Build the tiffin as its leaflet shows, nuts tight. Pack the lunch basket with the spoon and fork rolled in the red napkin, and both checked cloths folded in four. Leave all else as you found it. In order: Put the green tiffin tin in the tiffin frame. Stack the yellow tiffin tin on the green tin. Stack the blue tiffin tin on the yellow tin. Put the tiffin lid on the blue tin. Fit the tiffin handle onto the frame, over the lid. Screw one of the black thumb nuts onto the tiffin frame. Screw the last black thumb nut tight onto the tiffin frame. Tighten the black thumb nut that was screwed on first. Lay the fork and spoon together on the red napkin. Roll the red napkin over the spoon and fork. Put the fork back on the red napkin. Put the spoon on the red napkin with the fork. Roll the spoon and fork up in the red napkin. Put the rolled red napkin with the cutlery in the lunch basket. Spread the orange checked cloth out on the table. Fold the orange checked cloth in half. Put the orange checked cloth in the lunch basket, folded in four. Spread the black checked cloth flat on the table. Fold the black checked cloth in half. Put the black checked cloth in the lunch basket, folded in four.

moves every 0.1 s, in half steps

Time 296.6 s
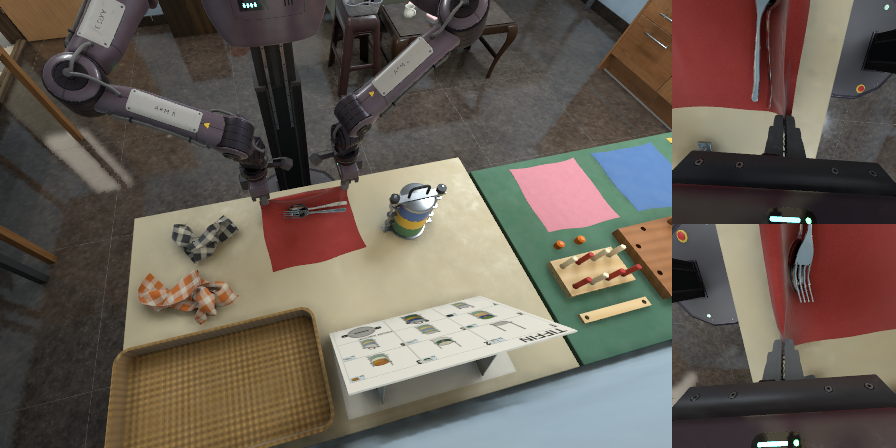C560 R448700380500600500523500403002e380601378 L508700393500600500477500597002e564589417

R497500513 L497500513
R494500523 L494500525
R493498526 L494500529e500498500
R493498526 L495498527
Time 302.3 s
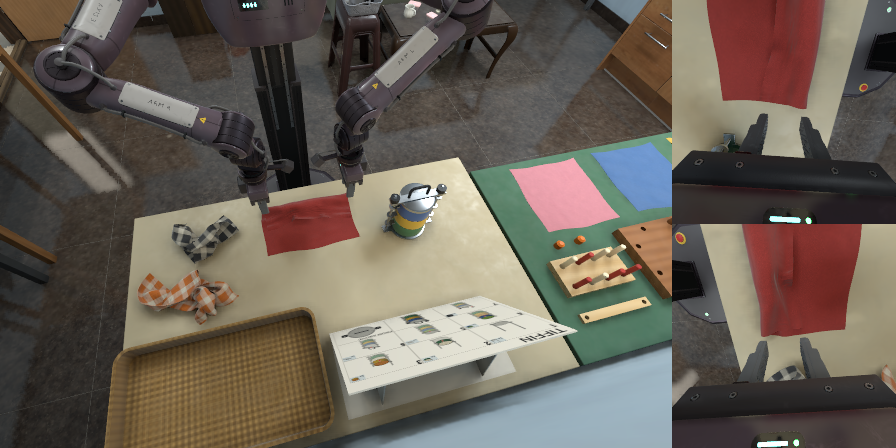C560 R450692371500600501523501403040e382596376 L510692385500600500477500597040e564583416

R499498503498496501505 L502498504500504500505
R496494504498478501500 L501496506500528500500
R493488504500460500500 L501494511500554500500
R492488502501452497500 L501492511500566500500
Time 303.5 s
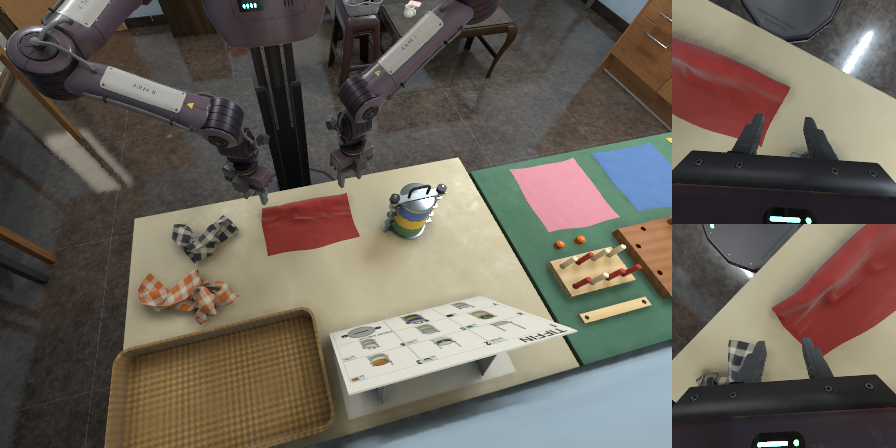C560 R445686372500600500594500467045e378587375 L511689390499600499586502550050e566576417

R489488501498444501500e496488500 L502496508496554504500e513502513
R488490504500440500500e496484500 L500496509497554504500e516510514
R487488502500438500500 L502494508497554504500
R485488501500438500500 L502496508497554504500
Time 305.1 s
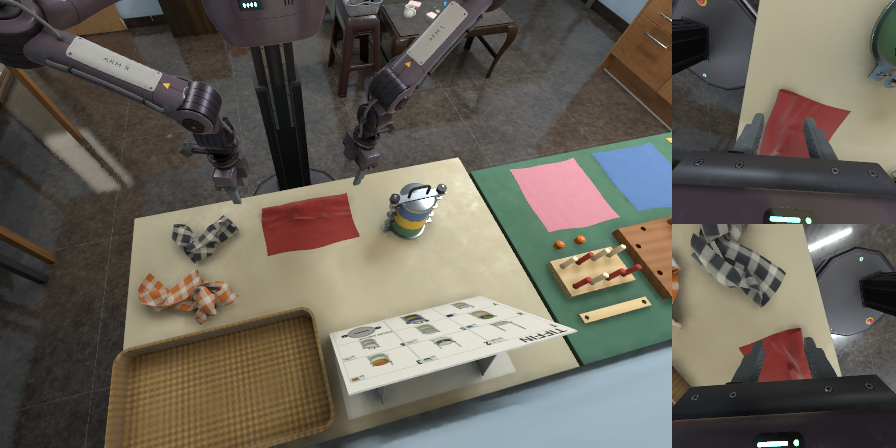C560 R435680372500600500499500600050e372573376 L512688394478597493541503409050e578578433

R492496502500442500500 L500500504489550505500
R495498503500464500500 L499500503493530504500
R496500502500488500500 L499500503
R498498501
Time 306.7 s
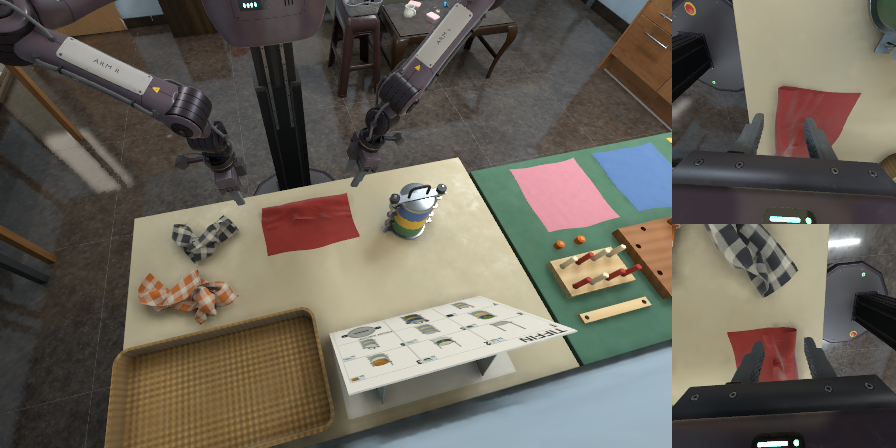C560 R436683373510599503477499597052e368573379 L512690394467594492524500403050e581580438

R512526507507500465500 L499518503494500528500
R512524507507500465500 L500518500494500528500
R512524505508500467500 L500518500494500528500
R511524504508500467500 L502518499492500529500
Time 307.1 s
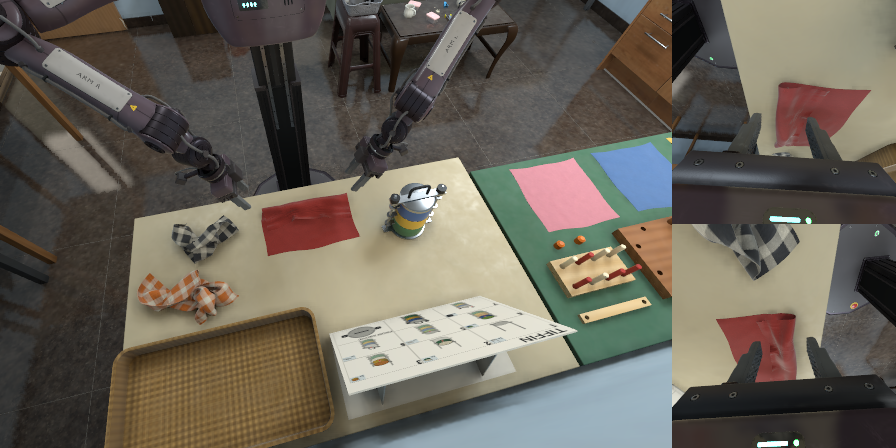C560 R439688374535593509477499597056e357579386 L512695394448584488523500403056e583584445

R512522505508500467500 L503516501492500529500
R510522506506500466500 L501516502494500528500
R509522505506500466500 L500516500494500528500
R509522505508500467500 L500516500494500528500
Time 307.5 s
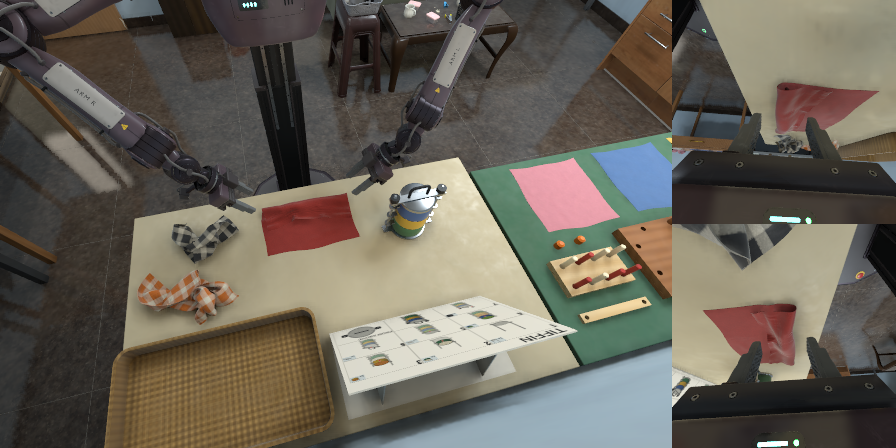C560 R441694375557581514476500597056e352584391 L513698393431570484523500403056e584589448

R511520504508502467500 L503516501493500526500
R512520505508502467500 L503516501493500526500
R510520506508500467500 L503514501494500528500
R507520505508500467500 L503514501494500528500
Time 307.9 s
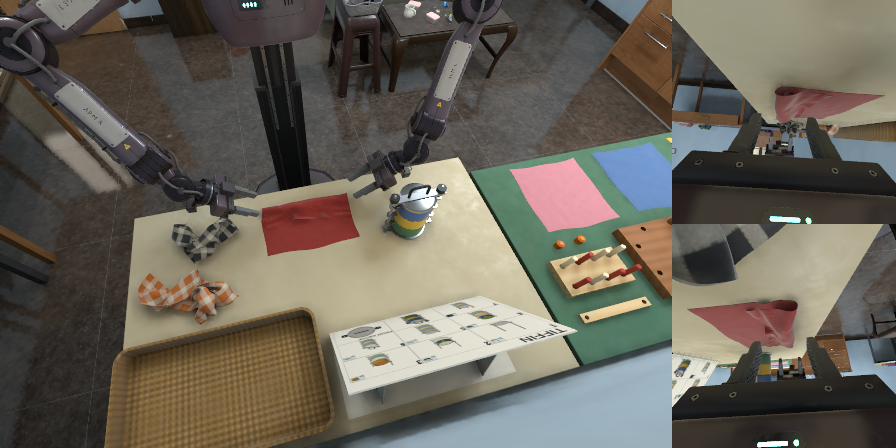C560 R443698375576563518477499597056e353591393 L513702393418554481523500403056e582596449

R507520505506500466500 L504516503494498528500
R505514506505500473500 L501510502495498521500
R503506505 L499504503496500511500
hold
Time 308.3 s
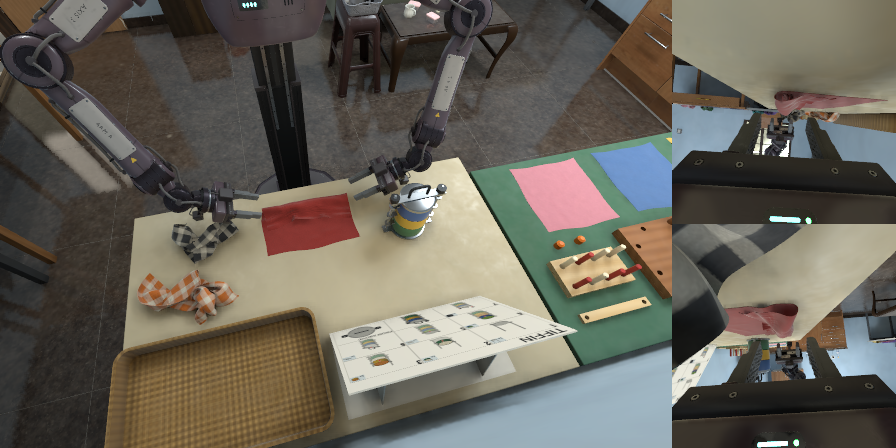C560 R444701376584550520477500597056e355599393 L514704393412542479523500403056e579603449

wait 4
R498498501
hold
hold
hold
R511508504500500500496 L485502496501500497496
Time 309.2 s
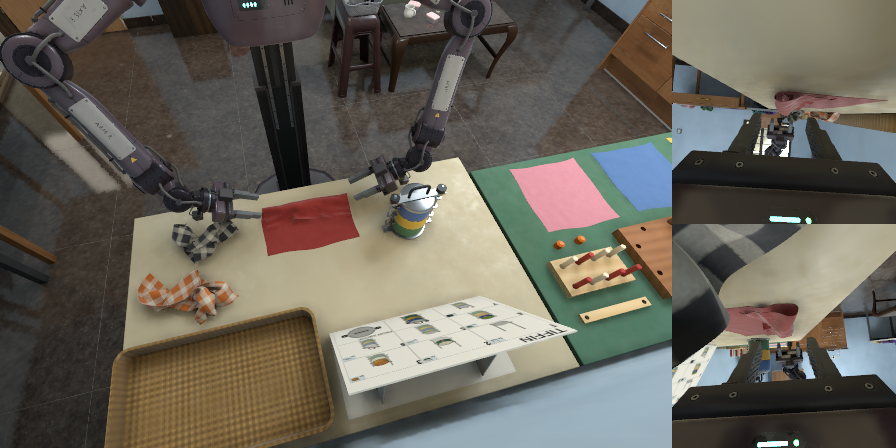C560 R444701376584550520477500597056e355599393 L514704393412542479523500403056e579604449

R521516505 L466508490
R525516506 L460510486501500497500
R523516506 L461510488500500496500
R524516508 L462508490500500496500
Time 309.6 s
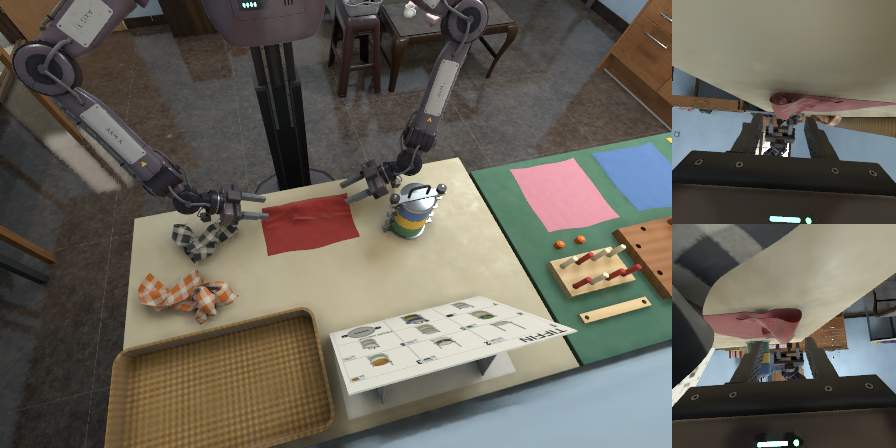C560 R449705377584550520477500597052e359602392 L506706390413544479523500403052e577606445

R521516507 L463510489
R516516505 L477512494
R511516504 L488512499
R505516502 L494512501
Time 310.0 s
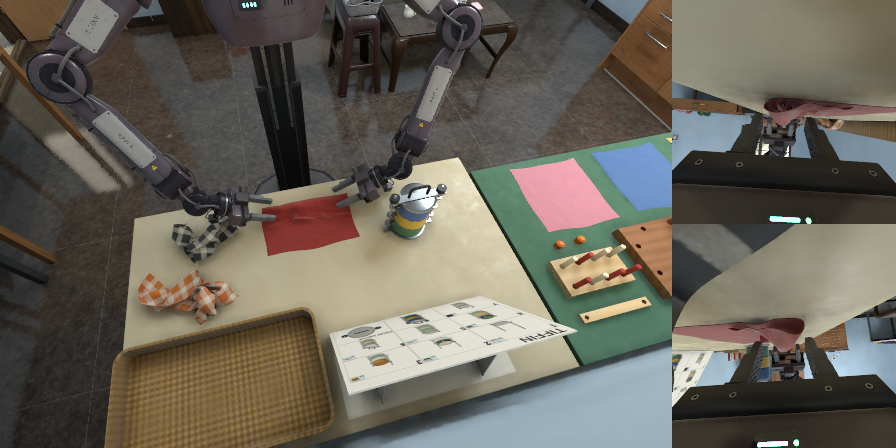C560 R453709377584550520477500597052e362606391 L500709389413545479523500403052e574609443

R504516504 L494512501
R504512503 L496510500
R501508502 L498508501
R499508503 L499508503
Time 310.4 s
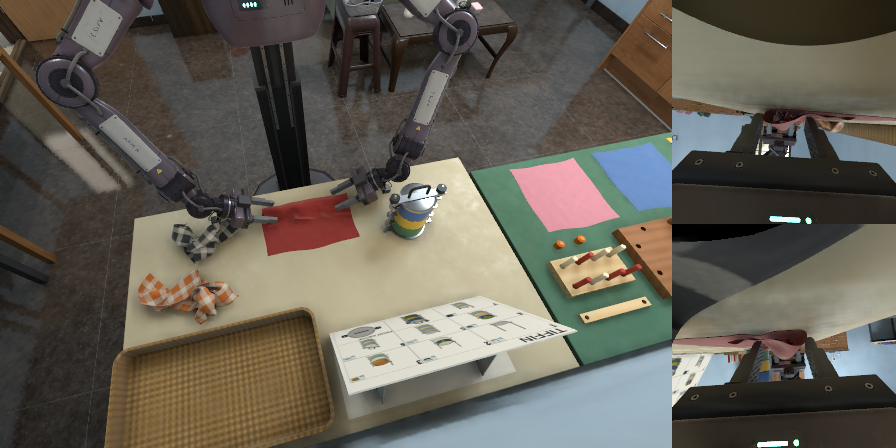C560 R454712378584550520477500597052e364608391 L500712388413545479523500403052e572611442

R499506503 L499506503
hold
R498502501
hold
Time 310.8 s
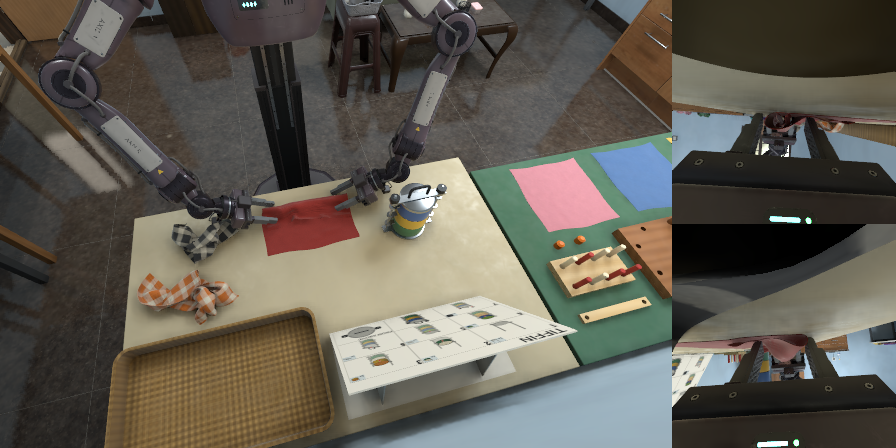C560 R454712378584550520477500597052e365609391 L499712388413545479523499403052e572611442

hold
R499502503500500500495 L501502502502500499495
R499502503500500500490 L501502502502500499490
hold
hold
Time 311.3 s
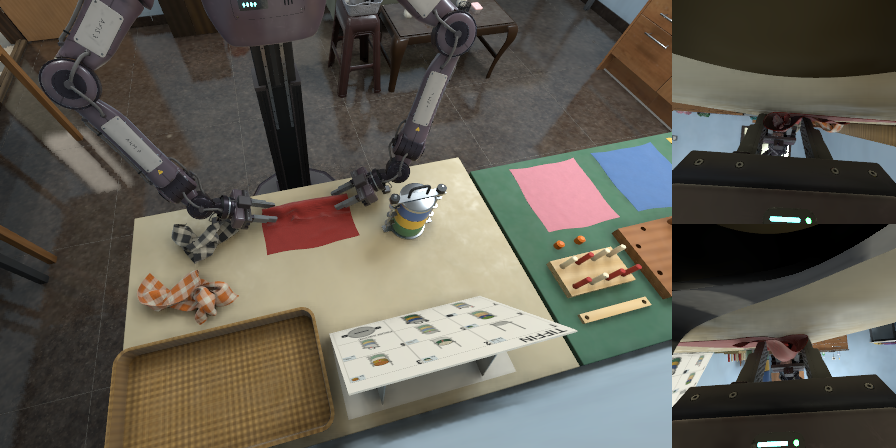C560 R454712378585549520477501597042e365609392 L500712388413545479523499403042e572611442

R499502503
R499502503501500502493 L500502504502500499493
hold
hold
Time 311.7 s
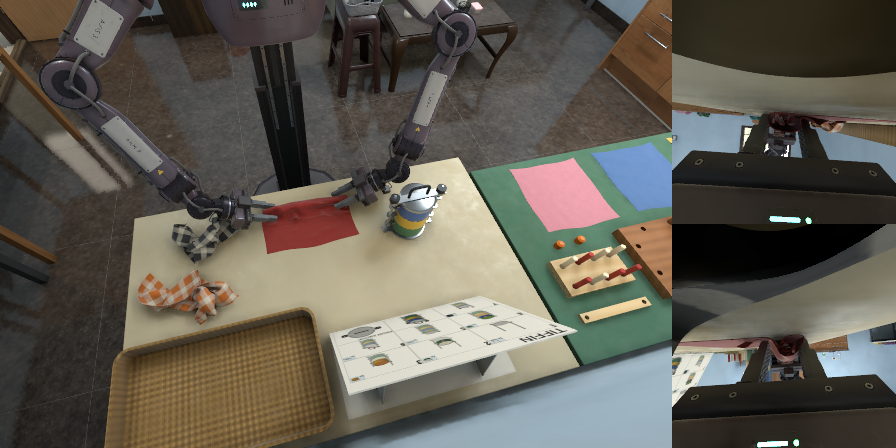C560 R454712378585550520477501597035e365609391 L500712388413545479523500403035e572611442

hold
R497502504501500502496 L500502504502500499496
hold
hold
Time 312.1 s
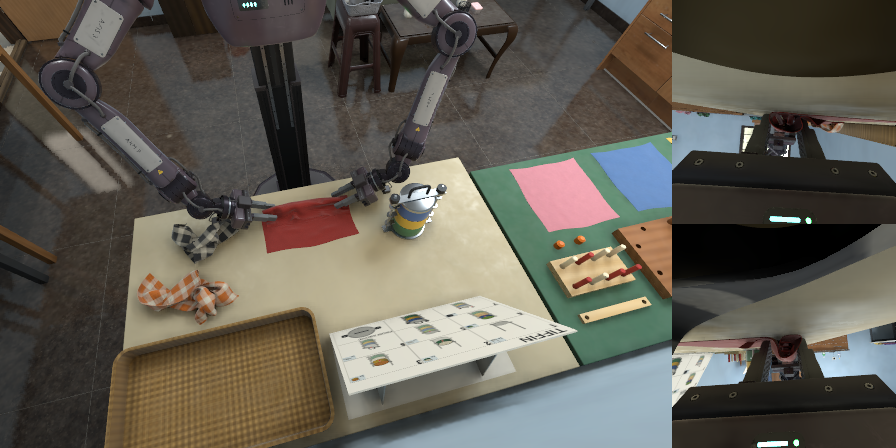C560 R454712378585550520477501597031e365609391 L500712388413545479523500403031e572611442

R499502503501500502494 L500502504501500497494
hold
hold
hold
R497502504501500502496 L500502504502500499495
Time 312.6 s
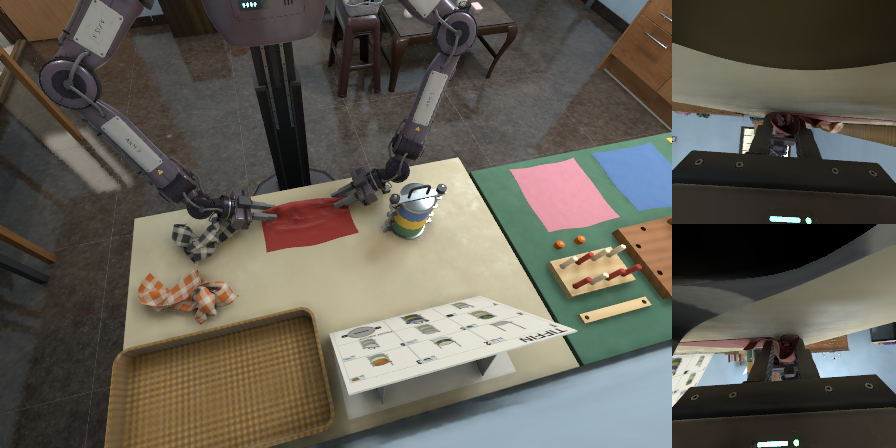C560 R454712378584550520477501597025e365609391 L499712388413546479523499403026e572611442

hold
R497502504501500502494 L500502504500500500495
hold
hold
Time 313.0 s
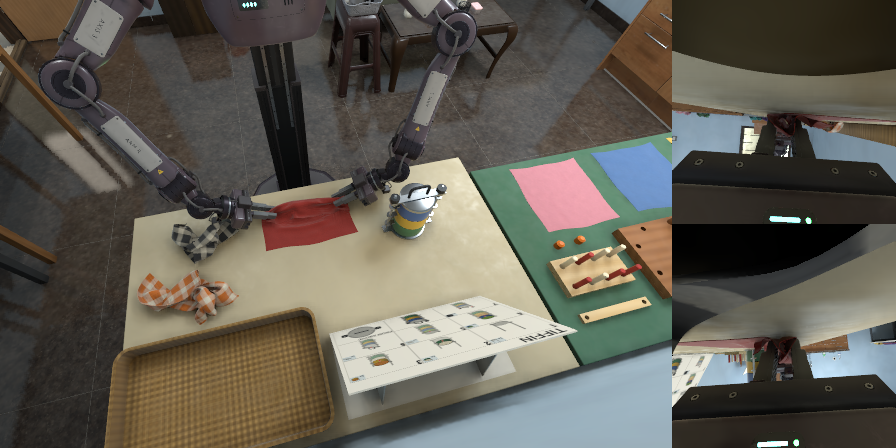C560 R454712378584550520477500597016e365609391 L499712388413545479523499403016e572611442

R499502503
R499502503500500500495 L501502502502500499494
hold
hold
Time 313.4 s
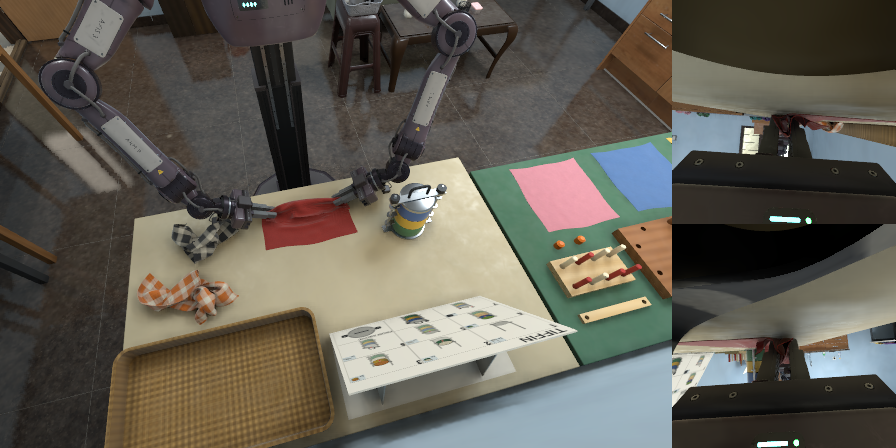C560 R454712378585549520477501597011e365609392 L499712388413545479523500403011e572611442

R497502504501500502496 L499502503502500499496
hold
R499502503501500502503
R499502503501500502495 L502502504499500498500
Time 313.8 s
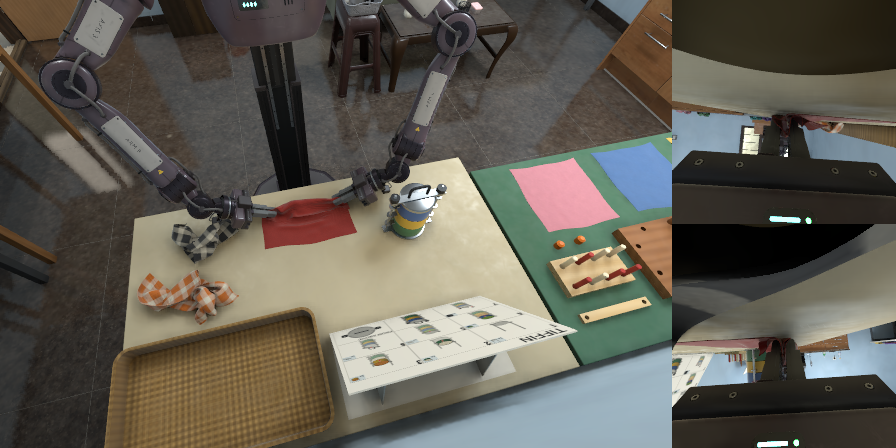C560 R454712378585550520477500597005e365609392 L499712388413545479523500403008e572611442

hold
hold
L501502502
hold
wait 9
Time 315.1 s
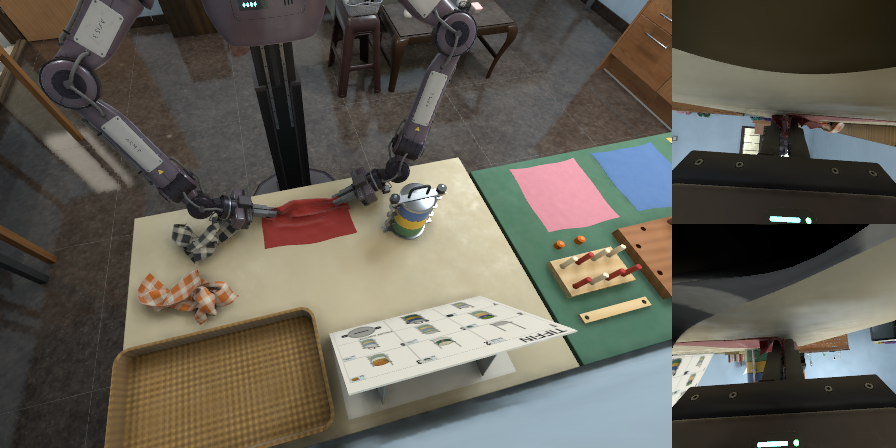C560 R454712378584550520477500597003e365609392 L499712388413545479523500403008e572611442

hold
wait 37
R496498502500500500500 L502496504
R497494504 L500490504
R499490503501500497500 L499486503500500500500
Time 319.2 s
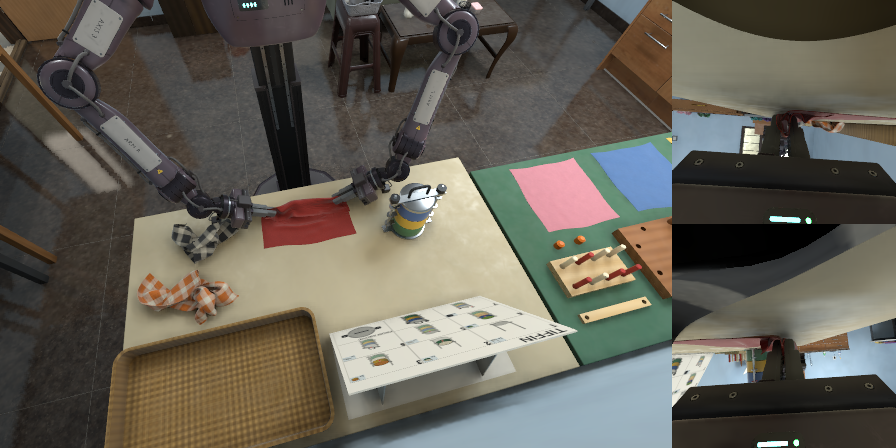C560 R454712378585549520477500597003e364609392 L499711389413546480523500403008e573610442

R499488503 L500486504
R497488504501500497500 L500484504499500503500
R497488504500500496500 L499484503
R499490503e504494494 L499484503
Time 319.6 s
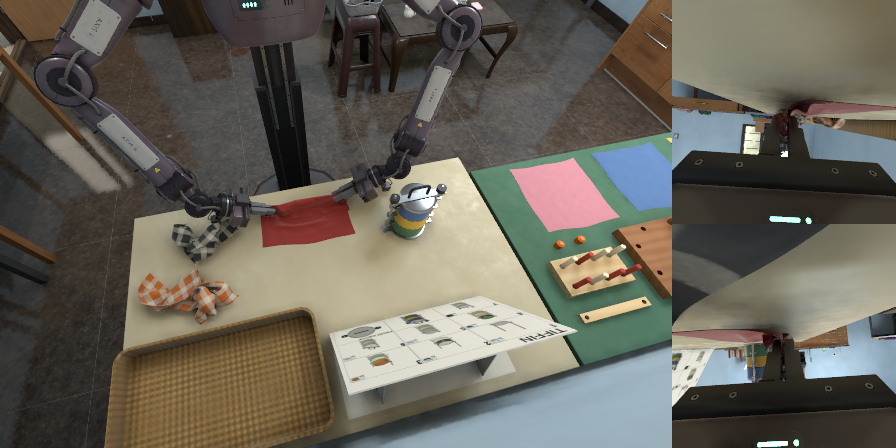C560 R454709378586547520477500597003e363608392 L499708389413544480523500403008e574609443

R500490504501498497500e504494494 L500484504
R500486504500498496500 L500484504500498504500
R498486505501500493500 L499484507497498508500
R498484505503500492500 L497482508497500508500
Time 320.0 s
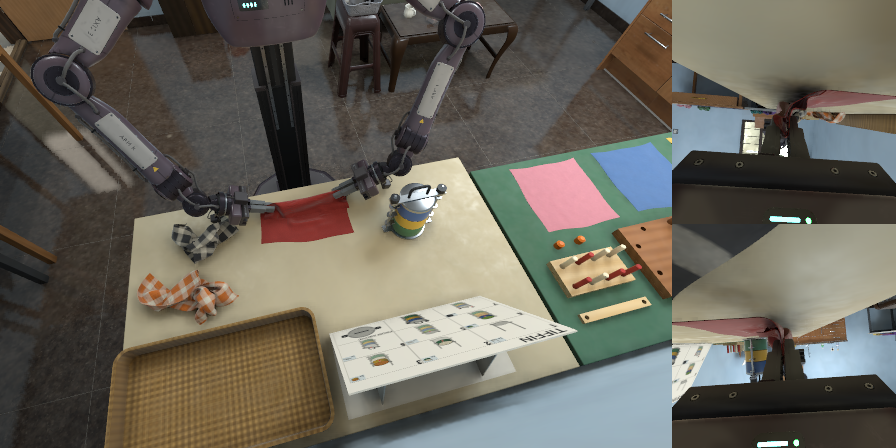C560 R454707379588543521477500597003e362607392 L499705390411541478524500403007e576607445

R498480505502500490500 L497482508497500508500
R498480505502500490500 L498482505497500508500
R496482506502500490500 L499482507499500507500
R497482508504500489500 L498482505497500508500
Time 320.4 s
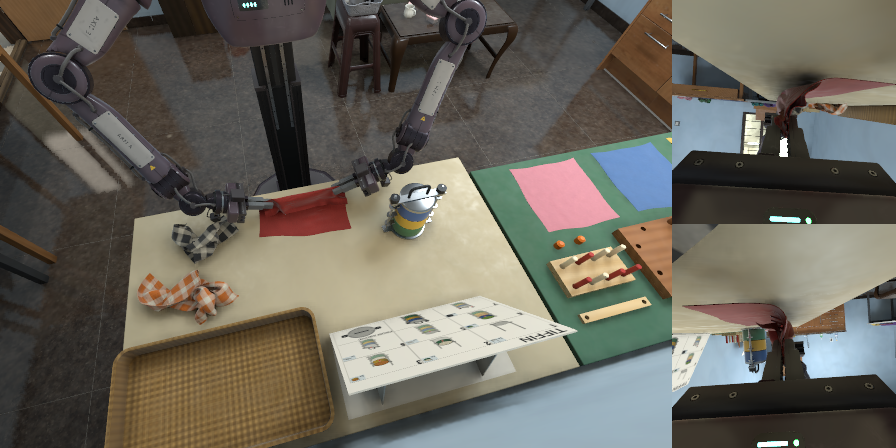C560 R453703380591536522477500597003e361607393 L499701391409536478524500403007e577607447

R499482507502500490500 L496484506497502508500
R497488504501500493500 L500490504
L501496502499500503500
L499498503
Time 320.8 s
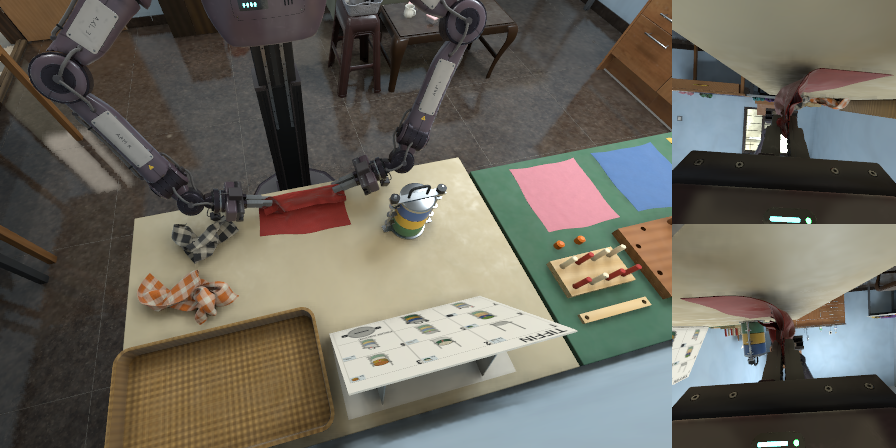C560 R453701380592532522477500597003e360608395 L499699391408533478523500403007e577607447

R501498502
hold
hold
hold
R499498503503502501500 L501498502503500501500
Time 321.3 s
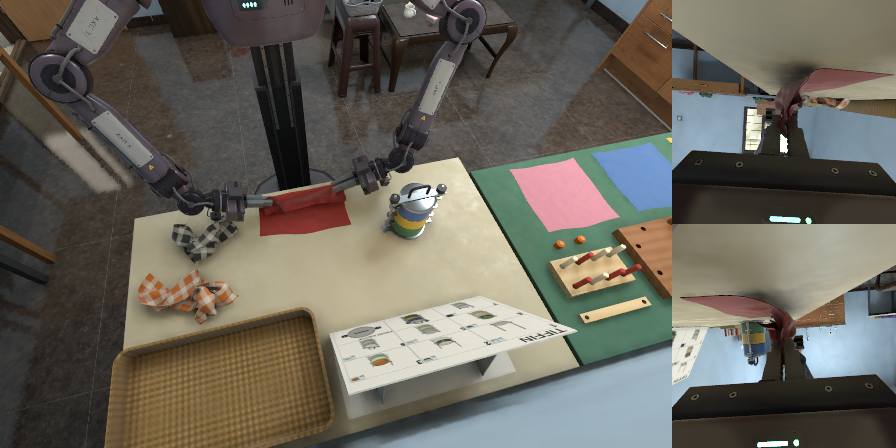C560 R453701380592532522477500597003e360608395 L499699392408533478523500403007e577607448

R498492505514506502500 L500492504514496506500
R499484507526508503500 L497484508525490510500
R498480510532510502500 L496480511530488512500
R498480510534510501500 L498480510531490514500
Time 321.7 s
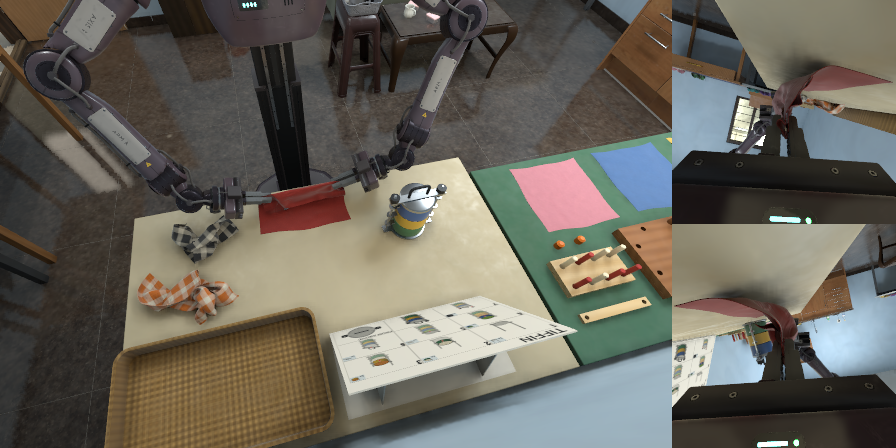C560 R453698382593530522484479596003e358607396 L498696393407530478529521407007e578607450

R498482510534510501500 L498482510531490514500
R498482510535510503500 L497480508529490514500
R497480508532510502500 L497480508529492514500
R498480510532508502500 L498482510531492514500
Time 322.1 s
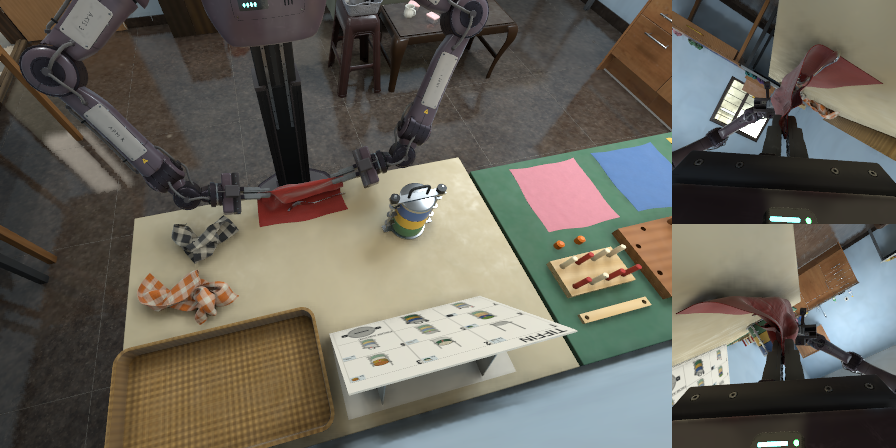C560 R452694383594525522491455589003e355607399 L498692394406525478532545417006e579607453

R498480510535508503500 L498482510531490514500
R497480508535508503500 L498480510531492514500
R498482510534508501500 L498480510532492515500
R500482509534508501500 L497480508531492514500
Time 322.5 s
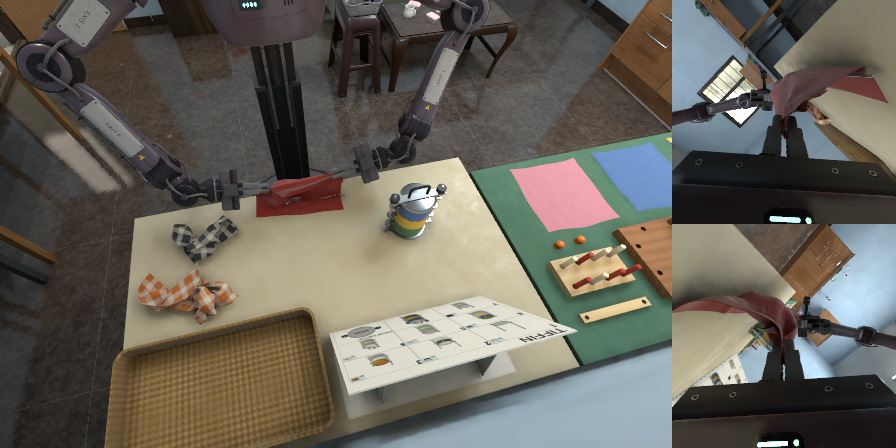C560 R452690385595521523497433574003e353606401 L498688396405521477531567433005e580606457

R498482510535506503500 L495482509531494514500
R497480508535506503500 L497480508531494514500
R497480508534506501500 L498482510531494514500
R498482510535506503500 L498482510534494514500
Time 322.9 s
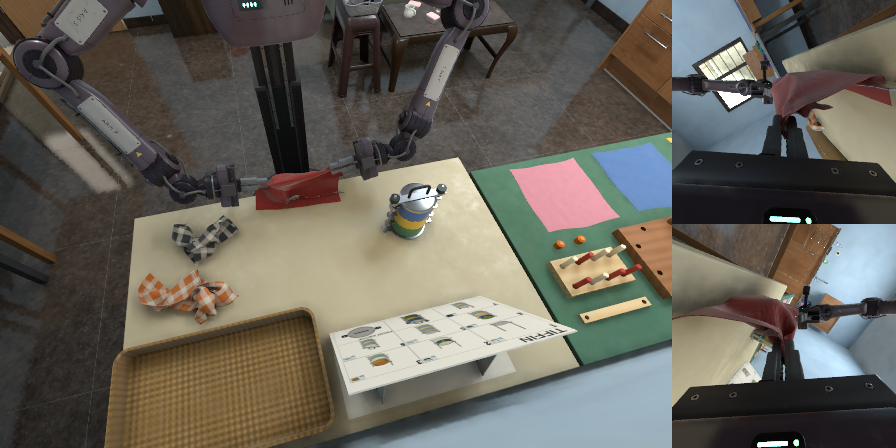C560 R452686387596517523502415553003e350606404 L497684398404517477526585453005e581606460

R499488507548508507500 L499488507548492516500
R497496504563510514500 L499496503562490516500
R498500501569512517500 L500498500568488516500
R500500500569512517500 L501498502569488517500e499502503
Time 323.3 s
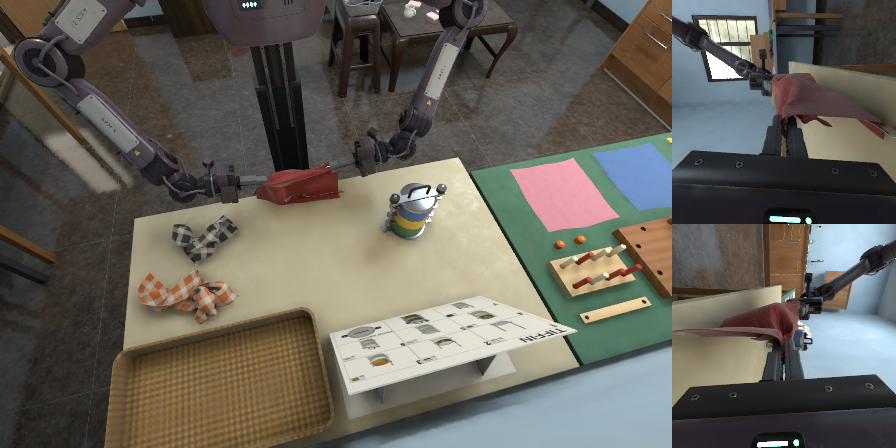C560 R452685387596516523514401508003e349607406 L497683398404516477516599500005e580607462

R499498503569512517500 L501500502569488517500
R499498503569512517500 L501500502568490516500
R499500503569512517500 L499498503571490516500
R499500503571512516500 L499498503571488516500
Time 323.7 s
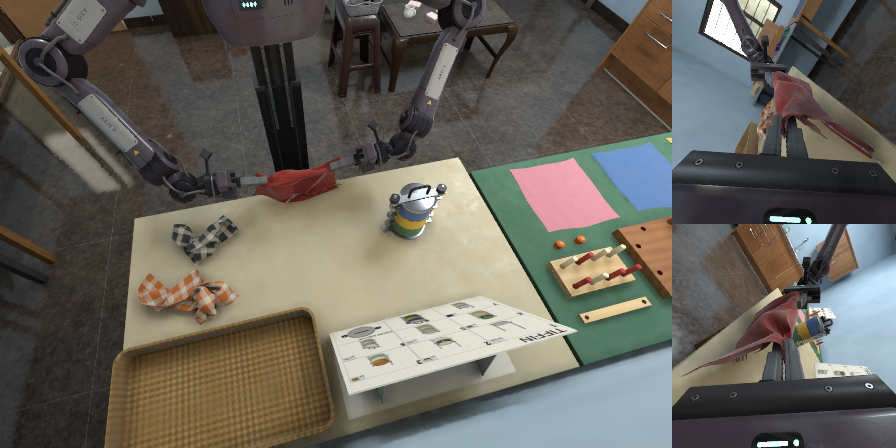C560 R452685387596516523525414456003e349609408 L497683398404516477502586551005e580608463

R498498501571512516500 L499500503569488517500
R498498501568510516500 L501500502569488517500
R501500502568510516500 L501498502568490516500
R501500502569512517500e502506504 L501498502568490516500
